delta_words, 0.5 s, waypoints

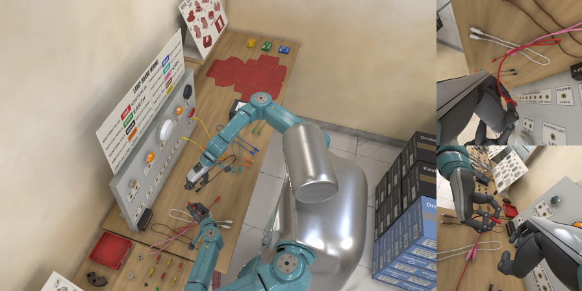R -83 1138 721, 1 100 0, -88 1 -47, 12, tips 18 28 106, 17 66 108, 7 44 74. L -110 1150 650, -70 -8 71, -46 -71 -54, 2, tips 18 -35 106, 19 -56 108, 7 -46 62. Base. Camera 1329, 0 77 64, 100 0 0

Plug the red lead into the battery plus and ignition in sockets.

R right 70 down 106 away 47 cw 45 close 1t500501500i500500500m500500500 L left 29 down 17 near 7 tipnear 3 ccw 6 tipright 3 close 1t501493496i502510494m500501501 B500500500
